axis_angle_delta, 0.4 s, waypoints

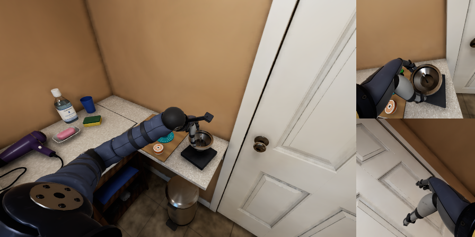R 519 -397 474, 98 22 2, 21 -96 18, 96, tips 15 -12 123, 21 106 124, 4 106 125, -13 107 122, -28 104 102. L 551 239 144, 18 -22 -96, -91 -40 -8, 78, tips 15 0 124, 24 -93 126, 6 -93 125, -10 -40 66, -21 -39 60. Base. Head 33 38. Camera 123 47 597, 66 43 -61, 55 -84 0

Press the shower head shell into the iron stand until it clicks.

right position: 0.0 0.0 0.0; rotation: -0.10 -0.50 0.86 0.1
left position: 2.3 -1.9 -0.2; rotation: 0.80 0.48 -0.36 15.2; gripper: 7.9; thumb: 0.0 0.1 0.0; index: 0.0 0.0 0.0; middle: 0.0 0.0 0.0; ring: 0.0 0.0 0.0; little: 0.0 0.0 0.0
base: 0.0 0.0 0.0
